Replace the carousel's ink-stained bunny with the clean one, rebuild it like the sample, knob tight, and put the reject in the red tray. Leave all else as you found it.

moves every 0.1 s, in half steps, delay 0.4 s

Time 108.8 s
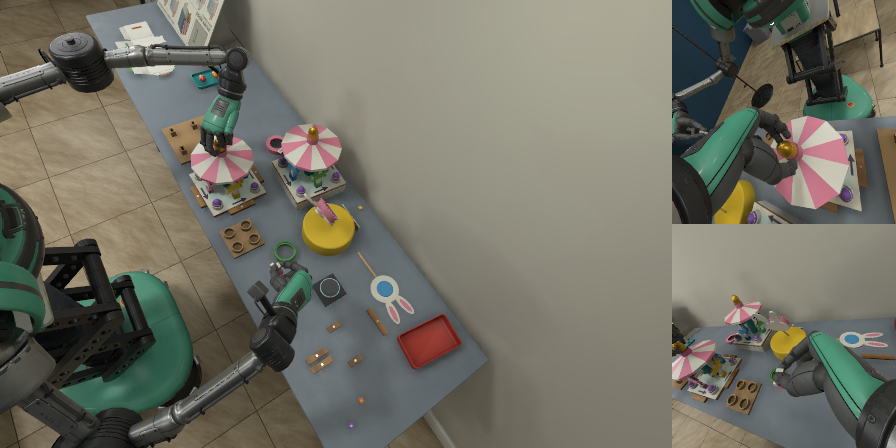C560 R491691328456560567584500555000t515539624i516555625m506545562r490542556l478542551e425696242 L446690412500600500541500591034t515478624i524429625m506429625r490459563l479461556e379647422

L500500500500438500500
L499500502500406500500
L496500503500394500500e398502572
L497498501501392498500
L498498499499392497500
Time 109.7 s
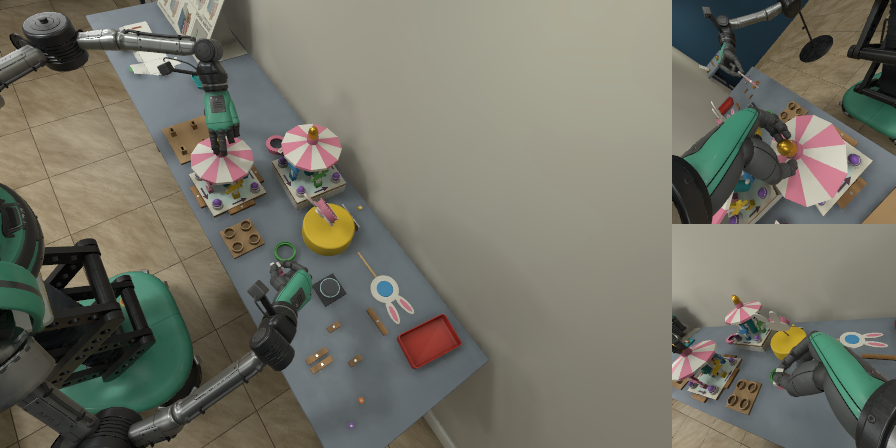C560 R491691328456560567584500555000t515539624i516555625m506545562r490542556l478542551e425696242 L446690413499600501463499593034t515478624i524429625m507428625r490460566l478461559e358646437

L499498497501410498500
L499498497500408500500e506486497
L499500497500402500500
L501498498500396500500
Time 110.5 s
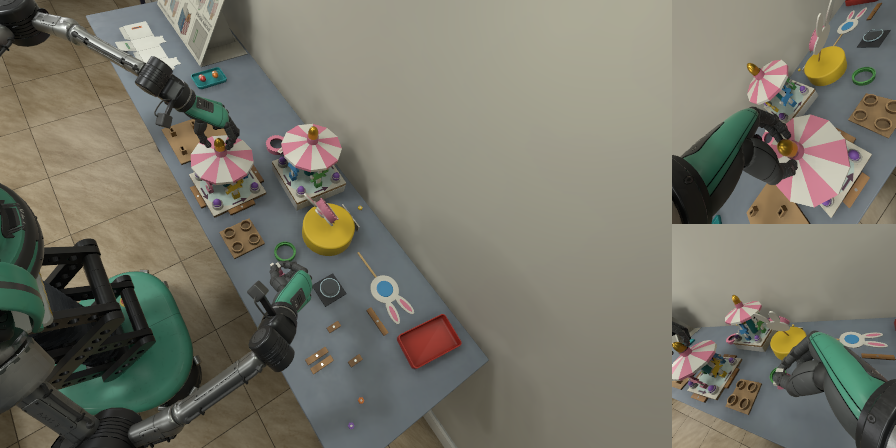C560 R491691328456560567584500555000t515539624i516555625m506545562r490542556l478542551e425696242 L445690412500600499403500475034t515478624i524429625m507428625r490460566l478461559e344637442

L501498498501392503500e583490441
L499500497501420503500t500495500i500506500m500506500
Lt500490500i500511500m500511500e526496478
L498500499499496502500t500490500i500507500
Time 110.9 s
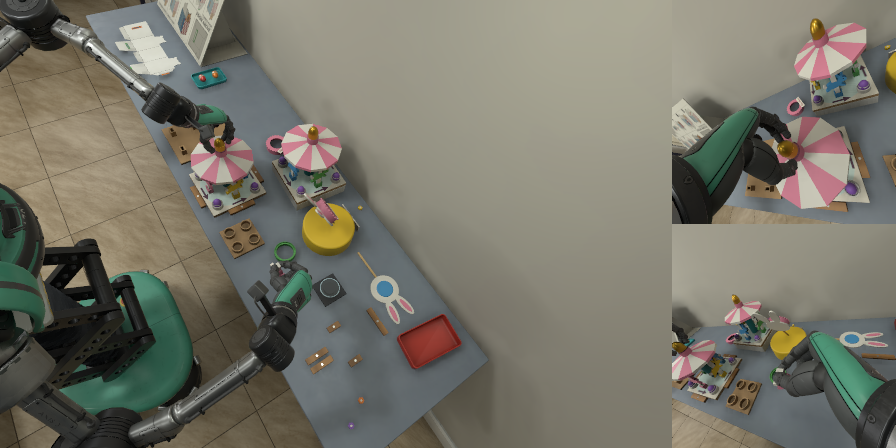C560 R491691328456560567584500555000t515539624i516555625m506545562r490542556l478542551e425696242 L446690412501600499450500413034t515478624i524429625m507428625r490460566l478461559e360633435

L497500501500504500500t500498499i499500499m499500499l501500500
Rt500511496i502489496 L498500499500532500500t501491497i498503498m499502497r500500497l501499498
L498500499499572502500t502482494i498508497m499506496
L497500501499598502500m500508497r500500497l501500497e427496549
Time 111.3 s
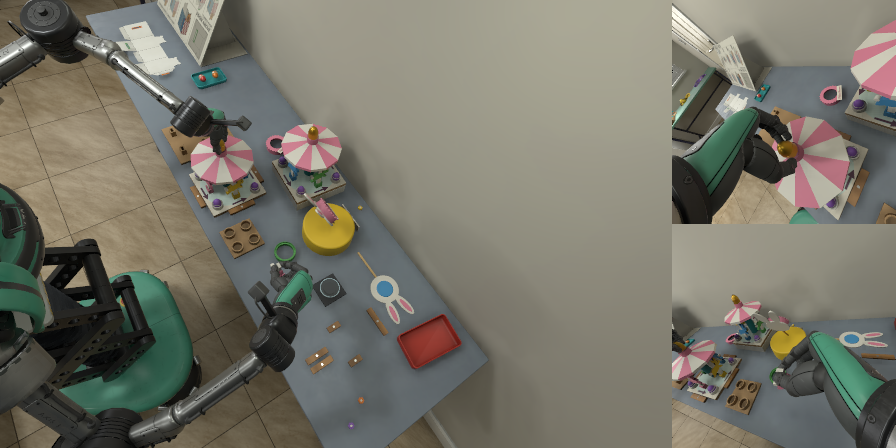C560 R492691328456560567584500555000t515539624i516555625m506545562r490542556l478542551e425696242 L446690412500600500503500400025t515473624i524434625m507433625r490460566l478461559e372632426

L496500503500606500500t501482494i499511497m500509497r500500497l500500498
L496500503500606500500i499511497l500500498e413508545
L497500501498606499500t499482494r500500497l500500498
L499500502498602499500i498511497r500500497l500499498
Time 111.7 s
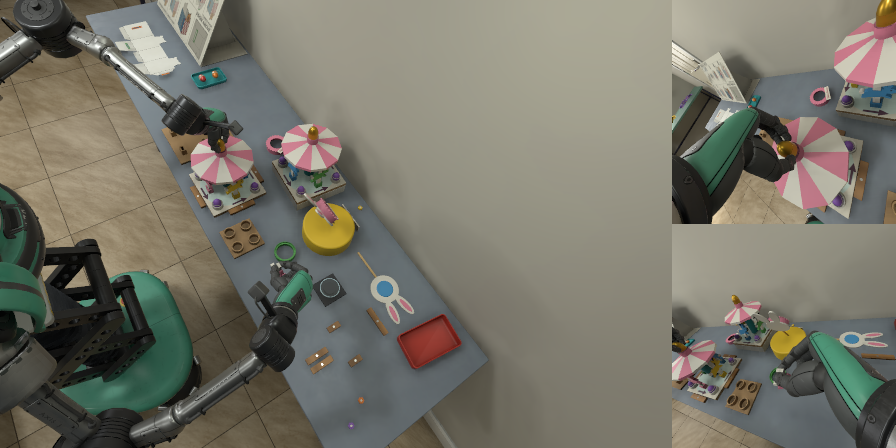C560 R492691327456560567584500555000t515539624i516555625m506545562r490542556l478542551e425696242 L446690412500600499477499403020t516470623i523435625m506435624r490460564l479460557e367631430

L499500502498596499500l500499498
L499500502497592501500r500499497l500499498e468520512
L501502503497590501500
L501502503498588499500
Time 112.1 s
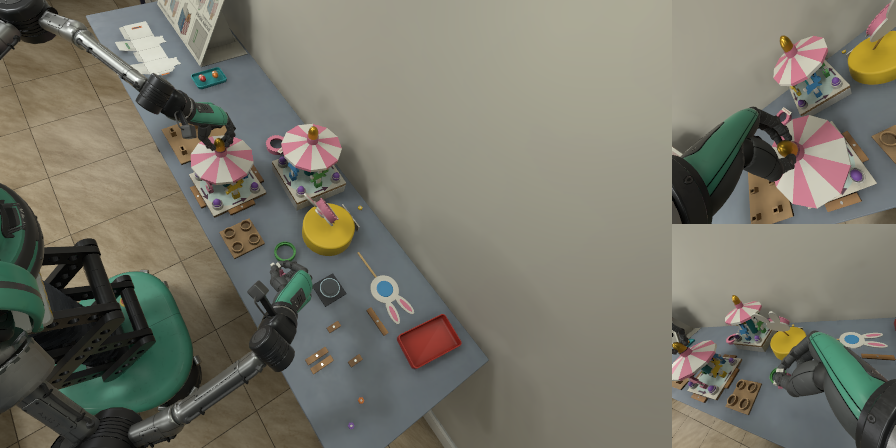C560 R491691328456560567584500555000t515539624i516555625m506545562r490542556l478542551e425696242 L446690412500600500414500449019t516470623i524435625m506436624r490460561l479460555e349633440

L501502503498590499500r499499499l500499499e523548499
L501502503499594502500
L501502503498600503500
L502502501499604502500t499482494r500498499
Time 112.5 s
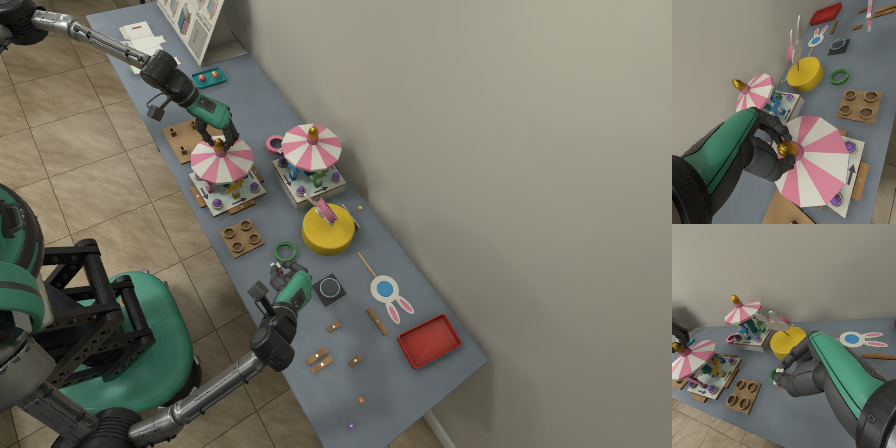C560 R491691328456560567584500555000t515539624i516555625m506545562r490542556l478542551e425696242 L446690412500600500402500517019t516470623i524436625m506436624r491459557l479459552e342638443

L502502501497606501500e595512457
L503502499498606503500
L503502499499606502500e606488429
L501500498499606502500t499484495i499510497m500507498
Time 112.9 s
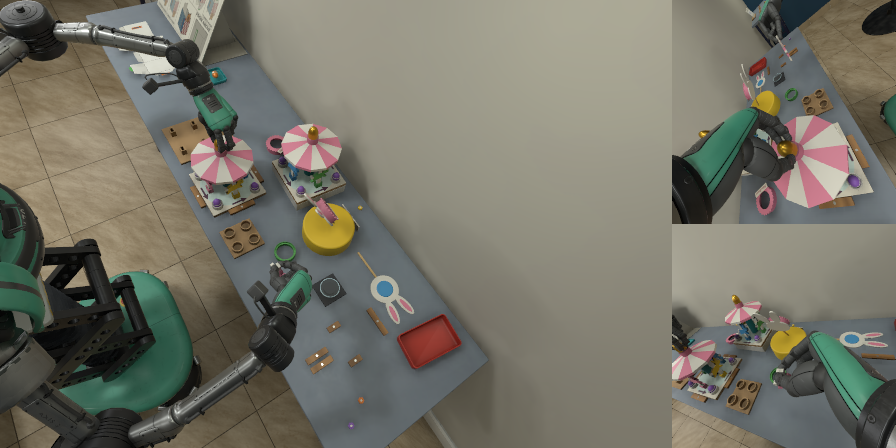C560 R491691328456560567584500555000t515539624i516555625m506545562r490542556l478542551e425696242 L446690412500600501436499577019t516470623i524435625m506436624r490458556l478458551e350646441

L501500498501574503500t499493498i499504499m500503499
Lt500501500i499500500m500500499
L501500498501502503500t500501500i500499500m500499500
L501500498499494502500t500501500i500498500m500498500
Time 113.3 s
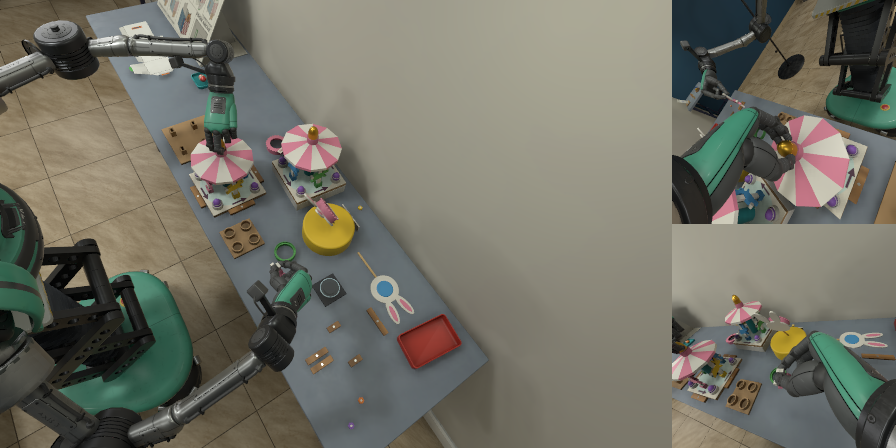C560 R491691328456560567584500555000t515539624i516555625m506545562r490542556l478542551e425696242 L446690413501600500510500599019t516470623i524435625m506436624r490457556l478458551e371647430

Rt502511496 L501500498500466500500t500502500i500498500m500498500
L498502499500424500500t500503500i500497500m500496500e431504567
L496500503500400500500t500503500m500498500
L495498502500394500500
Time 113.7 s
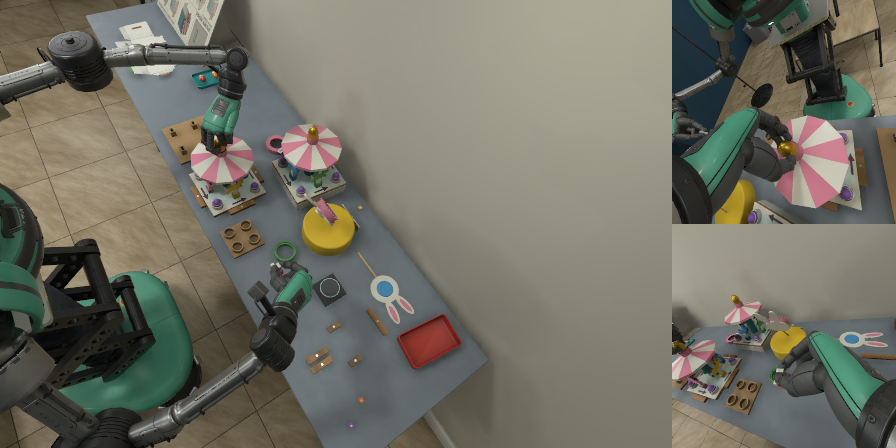C560 R491691328456560567584500555000t515539624i516555625m506545562r490542556l478542551e425696242 L446690412500600500541500591022t516471623i524434625m506434624r490457556l478458551e379646421

L496496500499392497500t500502500i500499500m500499500r500501502l500501501e400492556
L497498498499392497500i500499500m500498501r500502506l500502505
L498498499499396497500t500502501i500499500r500501504l500501503
L499498497498404499500r500503504l501501505e440468517
